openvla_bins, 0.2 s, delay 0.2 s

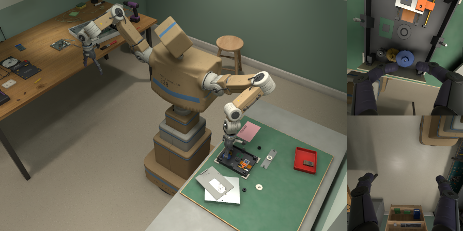R -503 -294 1901, 2 71 70, 80 41 -44, 126, tips 0 -74 146, 0 74 147. L 297 210 1674, 2 71 71, -34 67 -66, 32, tips 0 28 130, 0 -20 131. Base. Camera 1386, -2 -71 -70

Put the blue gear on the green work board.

128 128 128 128 128 128 255 128 128 128 128 128 128 128 128 128 128 128 128 47 128 129 128 128 129 128 128 128 128
